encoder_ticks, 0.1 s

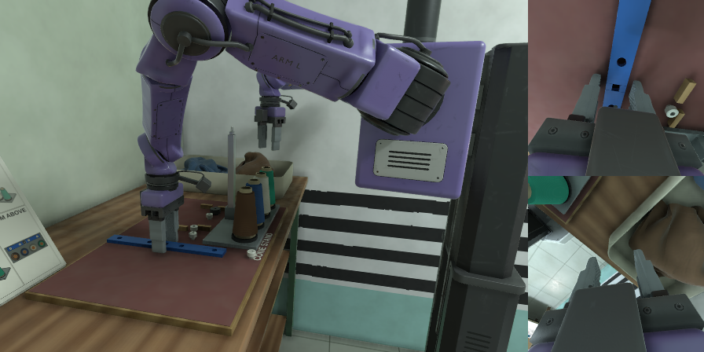R joints 112 61 72 115 -46 -105 19, 454 -239 186, 0 0 -100, 91 -41 0, 50. L joints 116 34 36 98 -53 -60 73, 508 220 28, 0 0 -100, 17 -98 0, 44. Torso joints 736. Base. Camera 62 762 341, 37 -90 -23, -92 -38 3
3327,2742,2867,3359,1522,851,2270,50,3365,2437,2460,3167,1439,1369,2873,44,736,0,0,2048

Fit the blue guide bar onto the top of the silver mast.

3327,2742,2867,3359,1522,851,2270,50,3365,2437,2460,3166,1440,1368,2873,0,736,0,0,2048
